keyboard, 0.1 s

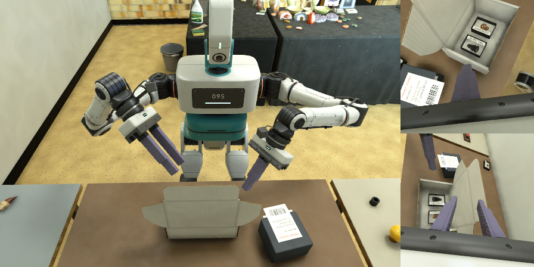R -72 529 444, 62 66 -43, -22 -39 -90, 47. L 141 697 492, -45 84 -32, -58 0 81, 0. Base. Camera 827, -1 68 73, 100 1 0

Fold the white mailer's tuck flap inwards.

R> d10 r5 s6 k2 q3
